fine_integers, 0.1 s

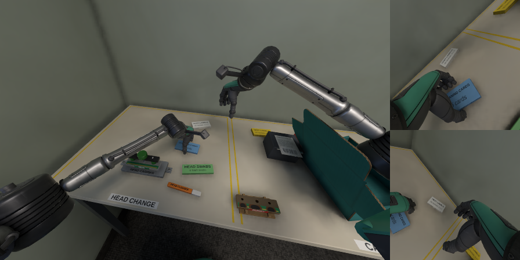R 559 -280 1018, 2 0 -100, 100 -6 2, 76, tips 15 2 125, 21 92 125, 4 92 125, -12 93 122, -27 94 107. L 566 -120 835, 2 -1 -100, -86 51 -2, 69, tips 15 -5 124, 21 -89 126, 4 -88 125, -12 -89 122, -27 -89 109. Base. Head -15 32. Camera 151 -24 1285, 73 -23 -64, -26 -96 4
55863,-27969,101780,22791,21475,175,7570,1510,151,12463,2101,9217,12504,404,9225,12533,-1243,9313,12164,-2722,9382,10749,56594,-12008,83470,-15502,27198,-304,6911,1503,-455,12423,2093,-8935,12558,415,-8796,12528,-1234,-8870,12153,-2719,-8944,10903,0,0,0,-2695,5547

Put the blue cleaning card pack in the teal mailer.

55876,-27984,101758,22793,21476,174,7604,1524,116,12461,2096,9234,12501,406,9204,12532,-1248,9253,12164,-2718,9383,10761,56541,-11891,82733,-15507,27185,-292,4984,1531,-949,12435,2094,-8612,12558,415,-8296,12528,-1234,-8370,12153,-2719,-8445,10903,0,-1,-1,-2695,5546
